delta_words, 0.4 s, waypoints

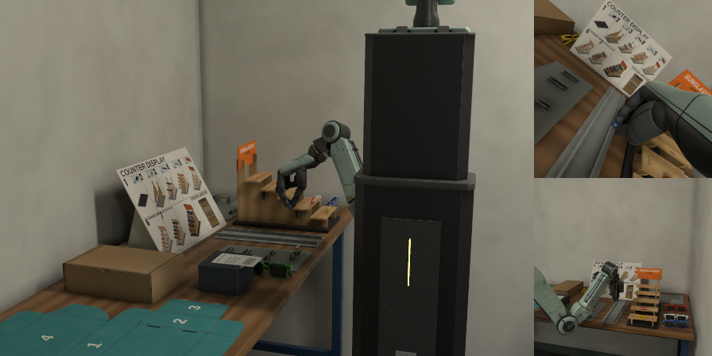R 68 530 2094, -8 100 2, -95 -8 32, 0, tips 19 47 148, 30 64 149, 8 64 149, -13 50 70. Base. Camera 656, 0 21 98, 100 1 0

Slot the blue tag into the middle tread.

R right 21 up 24 away 92 tipaway 0t502523491i498488495m499489494r500501499 B500500500
